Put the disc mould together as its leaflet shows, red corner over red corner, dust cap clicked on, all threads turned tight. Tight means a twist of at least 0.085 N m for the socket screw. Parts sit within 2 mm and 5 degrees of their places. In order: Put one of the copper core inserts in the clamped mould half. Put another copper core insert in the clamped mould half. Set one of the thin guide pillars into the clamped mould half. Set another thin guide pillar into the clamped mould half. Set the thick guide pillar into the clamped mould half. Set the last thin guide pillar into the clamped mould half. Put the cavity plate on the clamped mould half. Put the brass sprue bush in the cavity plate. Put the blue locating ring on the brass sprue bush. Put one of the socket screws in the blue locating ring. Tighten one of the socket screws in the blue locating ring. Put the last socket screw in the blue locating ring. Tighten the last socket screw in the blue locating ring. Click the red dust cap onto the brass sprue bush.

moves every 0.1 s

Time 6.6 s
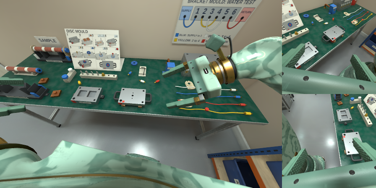C554 R520565302418557506502492600110e623558263 L407565298568553551556508417110e380573209 E512554

hold
B501503501
B502511503
B504521505
B506530508
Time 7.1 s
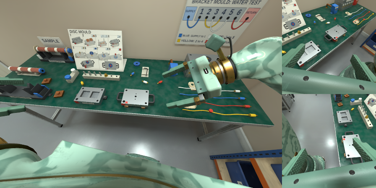C554 R520565302418557506502492600110e622559263 L406564298568553551556508417110e379573210 E512554

B508539511
R499500500 L499500500 B509546512
B510551513
B510555515
B511557515
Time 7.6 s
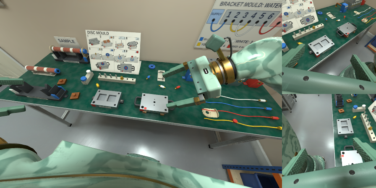C554 R520565302418557506502492600110e626559261 L406565298568553551556508417110e383573209 E512554

B511555515
B510552514
B509547512
B507539510
B506531508
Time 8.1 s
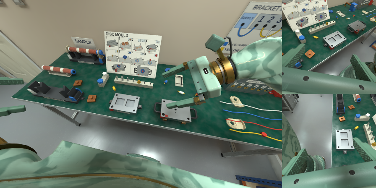C554 R520565302418557506502492600110e625558262 L407565298568553551556507417110e382573209 E512554

B504521506
B502510503
hold
hold
hold
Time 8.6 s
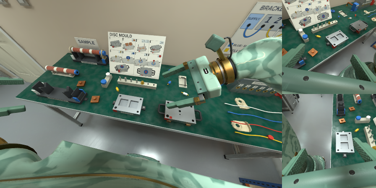C554 R520565302418557506502492600110e622558263 L406565298568553551556508417110e380573209 E512554

hold
hold
hold
hold
hold
hold
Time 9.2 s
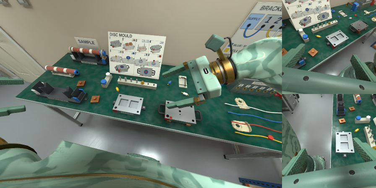C554 R520565302418557506502492600110e623558263 L406565298568553551556508417110e380573209 E512554

E488498
E463495
E434491
E417489
E421489
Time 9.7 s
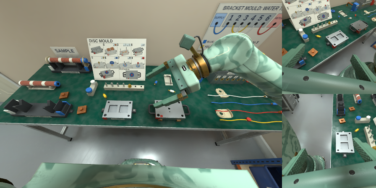C553 R505566304419557488480492598110e614559289 L395565276555553565573508432110e389573183 E499553

E446492
hold
hold
hold
hold
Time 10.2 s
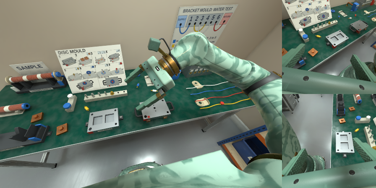C551 R492566304423557473462492592110e602559309 L389566255542553574584508447110e401574163 E488551

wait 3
R500499499500500501500
R499496499499500502500
R497492498498500505500e502499499
R495487498497499508500e504497498
R494482498497500511500e505498497
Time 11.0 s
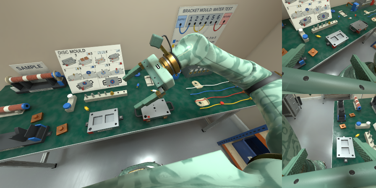C551 R490562303418549471462491592110e602559309 L389566255542553574584508447110e401574163 E488551

R493477499496501514500e507498496
R493473501494502516500e507498496
R494468505493504518500e508498495
R495463510492506520500e509498494
R497460516491509522500e509498493
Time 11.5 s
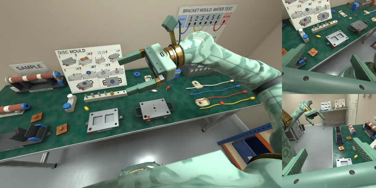C551 R487545306405516474472492596110e606557307 L389566255542553574584508447110e401574163 E488551

R501459525490513522500e509497493
R505459535489518522500e511498492
R511461544488521521500e511498491
R517467552487525520500e510497491
R524477560486529517500e511497490
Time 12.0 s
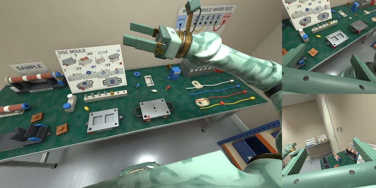C551 R492525329403478513511510599110e612555302 L389566255542553574584508447110e401574163 E488551

R532488565485531513500e511497490
R539499567484533509500e511497490
R546511565483535505500e510496490
R552523561482536500500e510495490
R556533552481534496500e510496490
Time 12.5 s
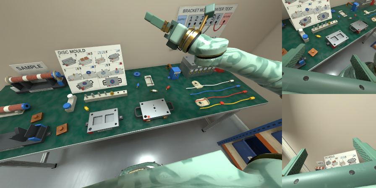C551 R517530363434484573564538567110e618553297 L389566255542553574584508447110e401574163 E488551

R559541543480533492500e510495490
R559545531480530489500e508495491
R559546520480527486500e507497491
R557546510480524485500e507497491
R553543501481521484500
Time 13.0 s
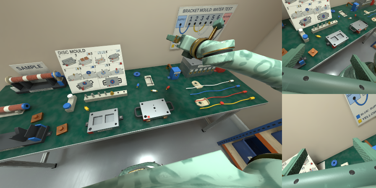C551 R548555375479525594594533512110e623551291 L389566255542553574584508447110e401574163 E488551

R548538495482518484500
R543533491483514485500
R537528489484511486500
R531522488487509488500
R525517488489507490500
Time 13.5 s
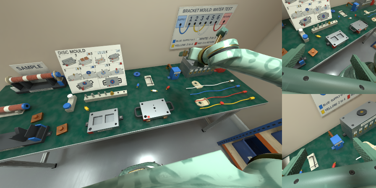C551 R569570370509552585599508485110e626548287 L389566255542553574584508447110e401574163 E488551

R518512490491505493500
R512507494494503495500
R506504497497502497500
hold
hold
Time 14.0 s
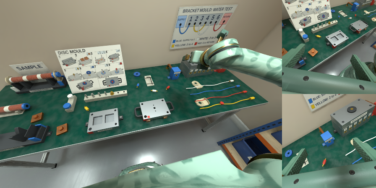C551 R573573367516557581598500481110e626548287 L389566255542553574584508447110e401574163 E488551

hold
R501499500
L501499502501500500500
L501497505503501500500
L502494509506502500500e497502503
L503491514509502500500e497502503
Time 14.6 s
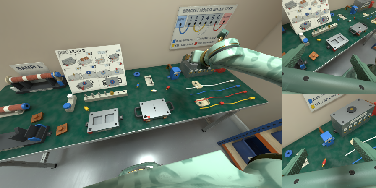C551 R573573368516557581598500481110e626548286 L390564257543549576583510446110e400574164 E488551

L505488518512502499500e497504505
L505485521515503498500e496506507
L506481524517503498500e495509508
L506477526519501497500e494508510
L505472527521500495500e494509511
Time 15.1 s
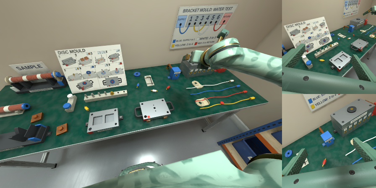C551 R573573367516557580598500481110e626548286 L393555269548525584582523447110e397577168 E488551

L504469527522499493500e493509513
L501466527523498491500e492509515
L498464526523496489500e493510515
L494464525522493486500e493509516
L489465524520491484500e492509517
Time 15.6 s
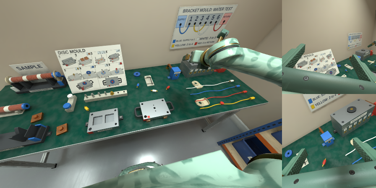C551 R573573367516557581598500481110e626548286 L392537284543481588589526462110e392581176 E488551

L484469524517490482500e492509517
L479475524514488480500e492508519
R500500499 L475483524510487479500e492507519
L472493526505486478500e491505519
L472504527500485478500
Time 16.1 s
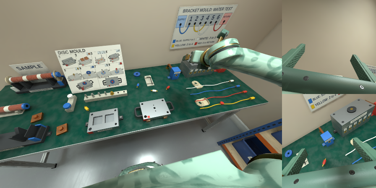C551 R573573367516557581598500481110e626548286 L379526300506451587599492489110e386585187 E488551

L474515528495485479500e492503519
L477526529490486480500
L483536528485487482500e491500518
L487542526482488483500e492500518
L493548523479489486500e492498517
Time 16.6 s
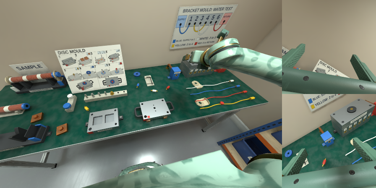C551 R573573367516557581598500481110e626548286 L370541314473473593591462516110e382586197 E488551

L499551517476491490500e491496515
L504553511474493492500e491495514
L507552507474495494500e492494514
L509548502474496497500e493495514
L510545497474498499500e493494512
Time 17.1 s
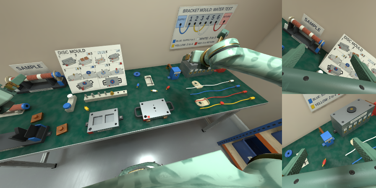C551 R573573367516557581598500481110e626548286 L372572320460525588583468547110e378584205 E488551

L510540493476499501500e493494510
L509534491478500502500e494494509
L508529490480501502500e495495508
L507524489482501502500e496495507
L506520489485501502500e497496506
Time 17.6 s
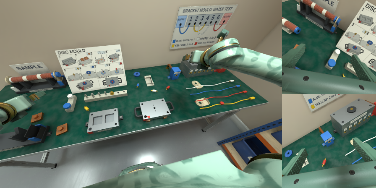C551 R573573367516557581598500481110e626548286 L377588314459554573584491554110e376582209 E488551

L504515491488501502500e497497505
L503510493491501502500e498498504
L502507495494501502500e499498503
L501503498497501501500e499499501
hold
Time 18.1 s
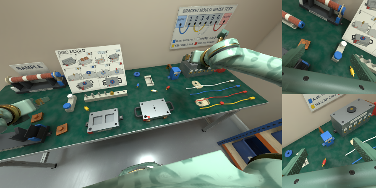C551 R573573367516557581598500481110e626548286 L378593312458561567585500552110e375581211 E488551

hold
L502508496500500500460
L505519492500500500460
L509531488500500499460
L512541484500500500470
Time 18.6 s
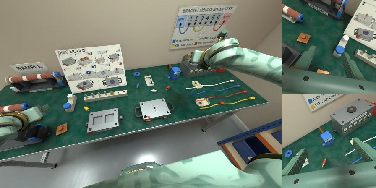C551 R573573367516557581598500481110e626548286 L380601309459562567585500553065e378584206 E488551

L514547482500500500500e521518474
L514549481e523517474
L513545482
L511538485
L508528489
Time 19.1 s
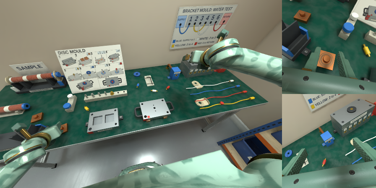C551 R573573367516557581598500481110e626548286 L387627299459562567585499553040e388591194 E488551

L506519492
L503510496
hold
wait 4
L500499499
hold
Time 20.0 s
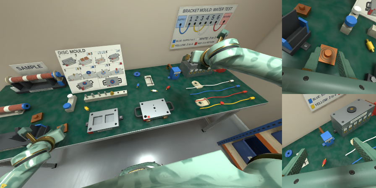C551 R573573367516557581598500481110e626548286 L389630298459562567585499553040e390592192 E488551

hold
hold
L497504505
L495509509
L495511509
L496510506
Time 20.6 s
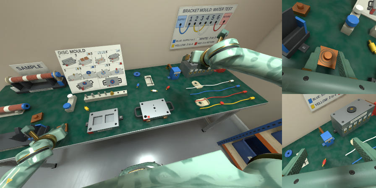C551 R573573367516557581598500481110e626548286 L387634301459562567585499553040e390593194 E488551

L498508503
L499506501
L500504500
hold
hold
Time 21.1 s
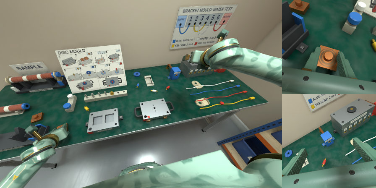C551 R573573367516557581598500481110e626548286 L386637302459562567585499553040e391594195 E488551

L500499499500500500460
hold
hold
hold
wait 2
L500490500
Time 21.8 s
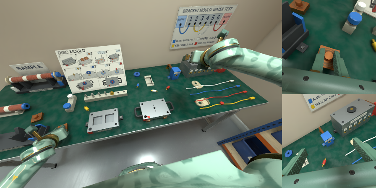C551 R573573367516557581598500481110e626548286 L386637302459562567585499553021e391594195 E488551

L501479501
L509469503500501500500e497499503
L520465504500502500500e502506507
L537475508501504500500e512517513
L550490512501505500500e523527518
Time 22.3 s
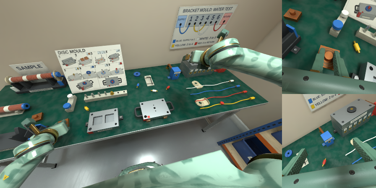C551 R573573367516557581598500481110e626548286 L398623304462562568587500549021e391596198 E488551

L556498513501506500500e530530521
L557499512500507500500e531527520
L558499512500507500500
L556499512501506500500
L556500512501506499500
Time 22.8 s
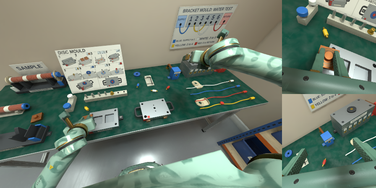C551 R573573367516557581598500481110e626548286 L426623310468562572592500540021e409611210 E488551

L555499511500507499500
L551499510500506500500
L544500509500505500500
L533502506500504499500
L521503504500503499500
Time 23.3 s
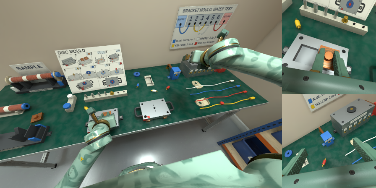C551 R573573367516557580598500481110e626548286 L452624316476562575595500530021e425617220 E488551

L510503501
hold
L500499499
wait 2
L500500499501500500500
L500502499
